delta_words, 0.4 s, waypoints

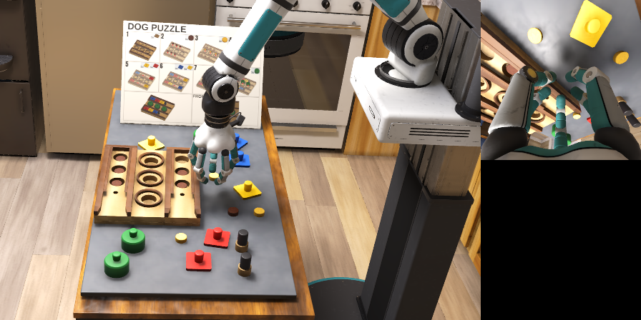R 16 941 1385, -1 100 0, -2 0 -100, 36, tips 0 -26 146, 25 -8 146, 16 21 147, -16 21 147, -25 -8 147. Base. Camera 1033, 5 54 84, 100 -9 0

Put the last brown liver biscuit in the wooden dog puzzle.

R right 56 down 30 near 52 tipaway 0 open 1t500500500i501500500m500501500r500500500l499500500 B500500500
